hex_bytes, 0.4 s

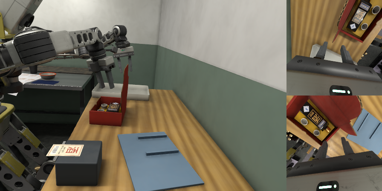R -140 221 846, 27 96 10, 82 -18 -55, 45. L -81 195 1115, 22 97 -9, -96 20 -19, 43. Base. Camera 411, 2 29 96, 100 -7 0

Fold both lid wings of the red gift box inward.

7E4B3377B87F7A642C9788008008008008008009B8800800800
